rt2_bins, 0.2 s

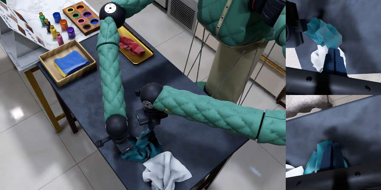R 822 256 14, -1 6 -100, 9 -99 -6, 2. L 699 290 180, 0 0 -100, -99 17 0, 1. Base. Camera 992 712 1104, -30 -50 -81, -86 51 0

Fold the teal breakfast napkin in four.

0 128 129 128 128 128 128 242 128 128 128 128 128 128 255 128 128 128
